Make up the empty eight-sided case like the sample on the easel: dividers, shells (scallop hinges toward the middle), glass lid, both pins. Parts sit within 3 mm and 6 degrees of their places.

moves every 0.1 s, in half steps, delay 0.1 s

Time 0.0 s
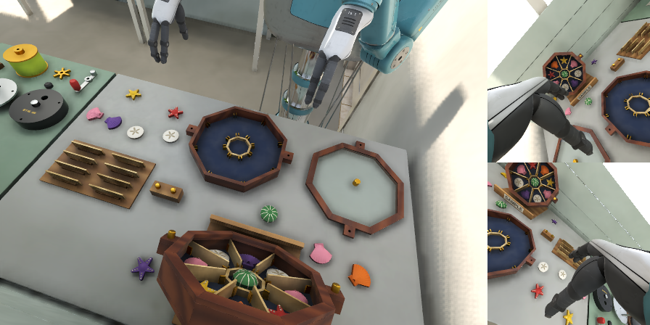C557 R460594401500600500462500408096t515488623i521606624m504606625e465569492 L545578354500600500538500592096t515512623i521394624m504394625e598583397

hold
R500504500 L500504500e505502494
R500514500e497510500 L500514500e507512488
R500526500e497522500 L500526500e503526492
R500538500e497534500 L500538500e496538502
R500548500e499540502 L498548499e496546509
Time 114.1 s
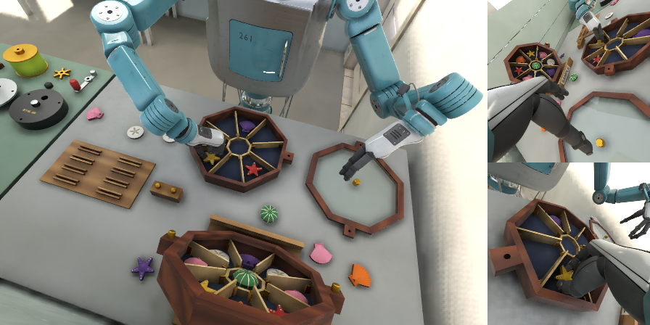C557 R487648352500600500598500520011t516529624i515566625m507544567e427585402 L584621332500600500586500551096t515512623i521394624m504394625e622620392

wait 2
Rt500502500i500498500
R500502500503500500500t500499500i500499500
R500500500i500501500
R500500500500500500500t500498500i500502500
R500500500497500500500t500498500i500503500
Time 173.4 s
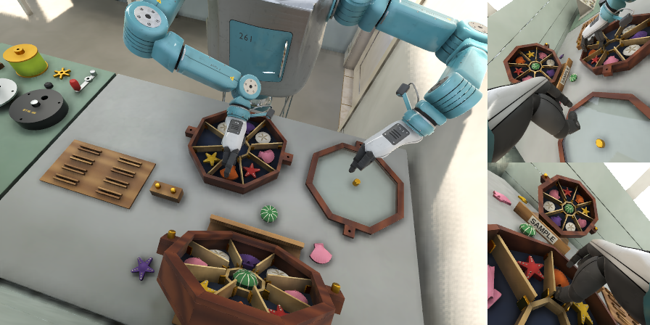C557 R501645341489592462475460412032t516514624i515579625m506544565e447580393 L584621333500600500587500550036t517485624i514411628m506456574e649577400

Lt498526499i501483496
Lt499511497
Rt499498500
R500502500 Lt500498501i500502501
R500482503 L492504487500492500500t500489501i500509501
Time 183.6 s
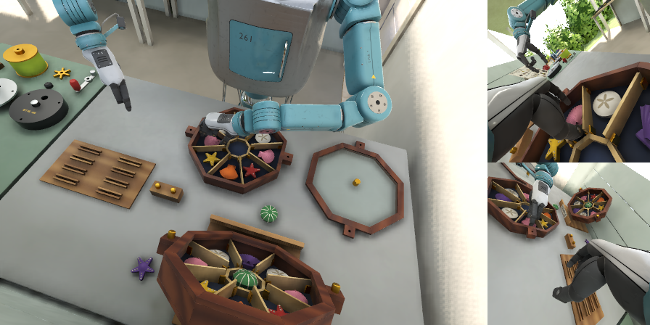C557 R426621378500600500551500414033t515513625i515580625m506543574e390566465 L486645368470595508591531473033t515486624i515421625m506456566e592610370

L497498500504500515500
L496500502503500510500
hold
L497500500
hold
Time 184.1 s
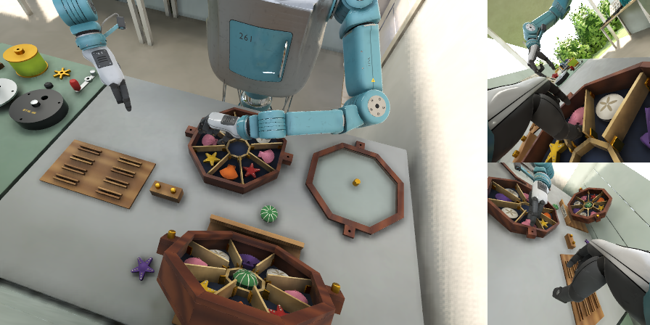C557 R426621378500600500551500414033t515513625i515580625m506543574e390566465 L485645368461591511587541474033t515486624i515420625m506456566e593613373

hold
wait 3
L499500502
hold
hold
hold
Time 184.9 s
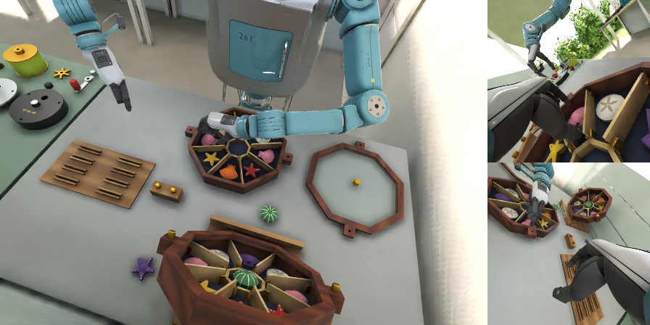C557 R426621378500600500551500414033t515513625i515580625m506543574e390566465 L485645368461591511588541474033t515486624i515420625m506456566e593613372

L506474499t500502500i500498500e507482490
L512448494501498498500m500500503
L523442472502490491500m500500506
L537452448502482484500m500500506
L552470424504478481500m500500505
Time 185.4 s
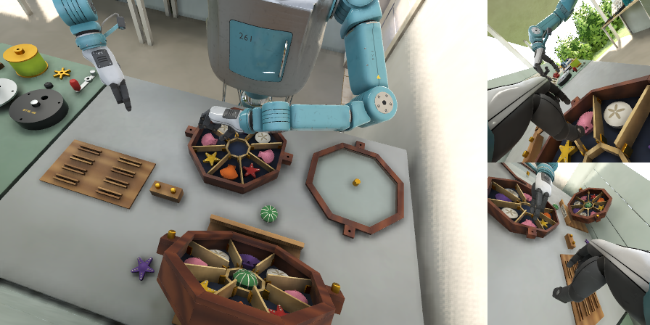C557 R426621378500600500551500414033t515513625i515580625m506543574e390566465 L489635364464593510590537478035t515488624i515419625m506456570e597605369

L562488411504476481500
L567498405502476481500
L566500402500476480500
L566500402500476480500e516466492
L566500402499476482500e513466492
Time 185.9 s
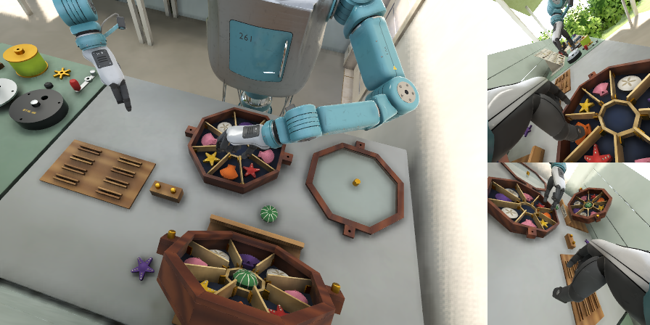C557 R426621378500600500551500414033t515513625i515580625m506543574e390566465 L508633337481598506598519502036t515488624i515419625m506456574e603597367

L567500405498476483500e509468492
L567500405498476483500e500474493
L564504408498476483500e493478492
L555512417496476482500
L538526443496480485500
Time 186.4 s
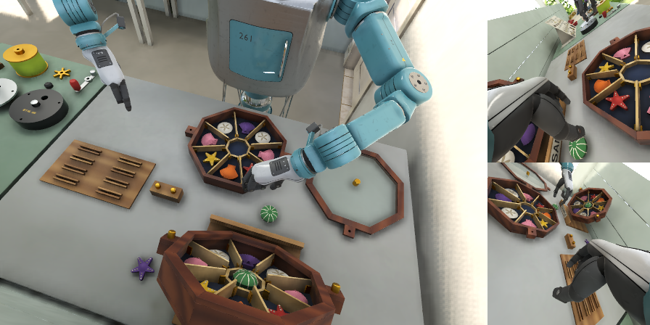C557 R426621378500600500551500414033t515513625i515580625m506543574e390566465 L525634313495600502597504524036t515488624i515419625m506456574e603590365

L521534468497486490500
L508524489
L501508496
L498502499498500499500
hold
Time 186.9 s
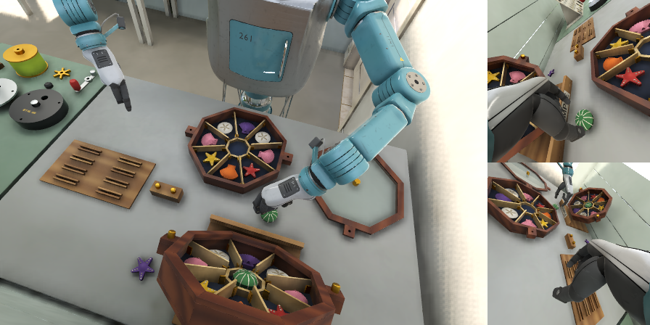C557 R426621378500600500551500414033t515513625i515580625m506543574e390566465 L528639309499600500596500530036t515488624i515419625m506456574e601591365

hold
L500514503
L500532503
L500540503
L499536502
